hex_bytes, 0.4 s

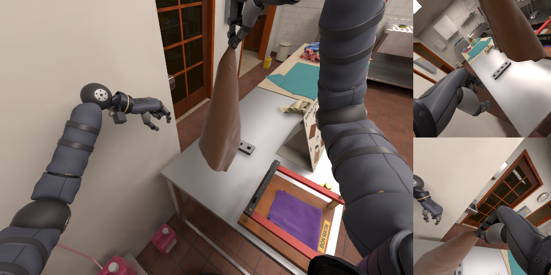R 60 111 421, -20 93 31, -51 -37 77, 0, tips 15 41 125, 17 51 126, 6 45 62, -10 43 56, -22 42 51. L -165 403 475, 22 96 15, -78 26 -56, 20, tips 15 -22 124, 15 -72 126, 6 -43 74, -10 -40 66, -21 -39 59. Base. Head -15 45. Camera 695, 0 71 71, 100 0 0

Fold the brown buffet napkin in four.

84A81980780880F7DCFFF8008008008008008008008008008008008008008008007F285F7DF8007F77E4CA38008008008008008008008008008008008008008008008158007C1800800
